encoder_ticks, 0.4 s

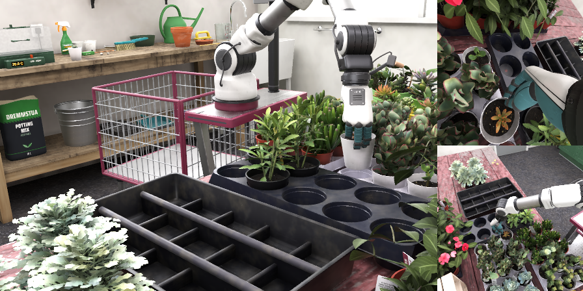R joints 4 49 -39 82 30 47 15, 878 -414 147, -16 35 -92, 43 -82 -38, 0, tips 15 41 124, 24 52 124, 6 53 125, -10 43 56. Camera 1301 -1452 492, -61 73 -30, 78 63 -4
2096,2603,1605,2977,2384,2580,2219,0,15,41,124,24,52,124,6,53,125,-10,43,56

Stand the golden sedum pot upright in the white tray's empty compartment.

2097,2607,1608,2976,2385,2578,2219,0,16,62,114,21,43,120,5,43,119,-10,43,56
